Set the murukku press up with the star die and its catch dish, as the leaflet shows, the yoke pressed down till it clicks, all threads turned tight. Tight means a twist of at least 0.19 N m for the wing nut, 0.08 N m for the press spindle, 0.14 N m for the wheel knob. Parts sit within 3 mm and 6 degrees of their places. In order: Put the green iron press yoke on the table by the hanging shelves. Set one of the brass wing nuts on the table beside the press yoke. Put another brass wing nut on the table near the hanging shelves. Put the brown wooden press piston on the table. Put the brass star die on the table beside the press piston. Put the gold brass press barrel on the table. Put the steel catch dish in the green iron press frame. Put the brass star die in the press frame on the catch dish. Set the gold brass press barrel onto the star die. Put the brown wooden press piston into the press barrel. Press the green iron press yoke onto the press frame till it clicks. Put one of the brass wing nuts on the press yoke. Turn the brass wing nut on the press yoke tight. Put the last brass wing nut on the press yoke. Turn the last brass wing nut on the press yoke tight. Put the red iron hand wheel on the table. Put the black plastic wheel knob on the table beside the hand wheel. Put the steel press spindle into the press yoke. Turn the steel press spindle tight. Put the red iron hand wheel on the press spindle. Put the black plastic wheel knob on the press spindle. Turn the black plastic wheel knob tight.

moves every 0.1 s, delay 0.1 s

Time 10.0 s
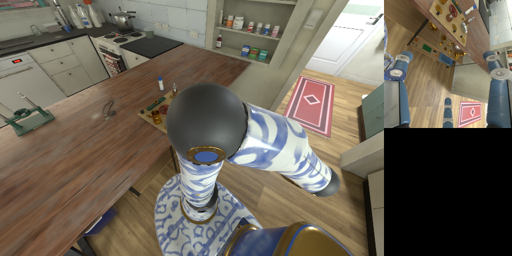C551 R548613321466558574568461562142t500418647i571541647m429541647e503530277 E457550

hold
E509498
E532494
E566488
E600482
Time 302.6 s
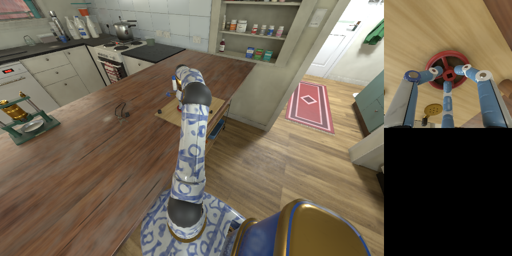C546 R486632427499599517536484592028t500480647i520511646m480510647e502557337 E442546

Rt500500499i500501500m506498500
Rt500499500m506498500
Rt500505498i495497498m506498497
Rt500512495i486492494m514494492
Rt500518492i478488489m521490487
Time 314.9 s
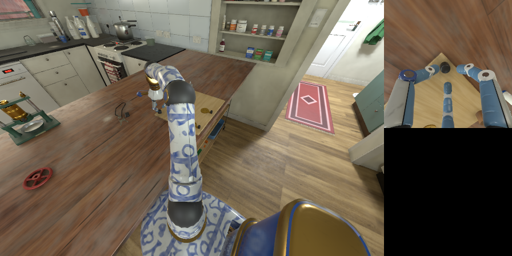C546 R447627417492598517522486597040t500472647i524514646m476514647e489554335 E442546

R500516500
R500514500t500503500i498499500m502499500
R500509500t500506500i496497500m504498500
Rm504498500
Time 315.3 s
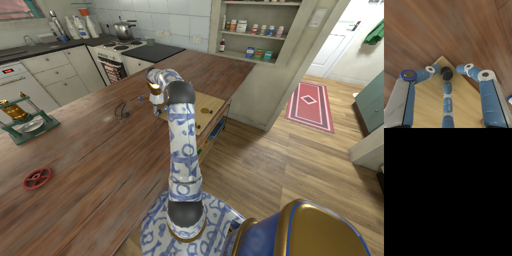C546 R447632417492598517522486596038t500474647i523514646m476513646e489555336 E442546

Rt500505500i496497500m504498500
Rt500505500i496498500m504498500
Rt500505500i496498500m504498500
Rt500505500i496498500m504498500
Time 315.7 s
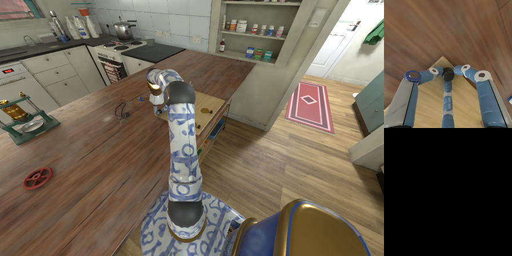C546 R447633417492598516522486596026t500481647i518511647m481511647e489555336 E442546

Rt500502500i496498500m502499500
Rt500503499i495497498m505497498
Rt500509495i487493493m513492493
Rt500516492i480489488m521488488
Rt500516491i479488487m522488487
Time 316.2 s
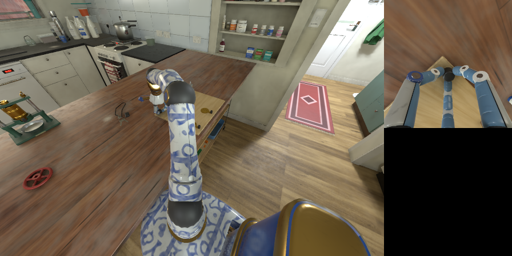C546 R447633417492598517522486596021t500483646i516509647m483510647e489555336 E442546

R500499500
R500492500
R500484500
R500478500
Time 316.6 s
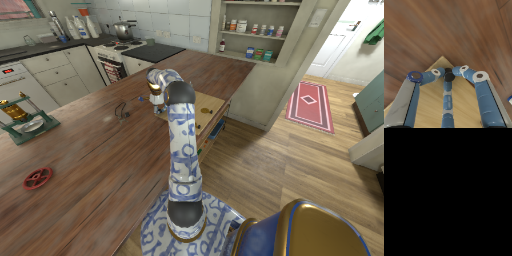C546 R447632417492598517522485596019t500485645i516509646m484509646e489555336 E442546

R500477500
R500477500
R500480499
R500488499
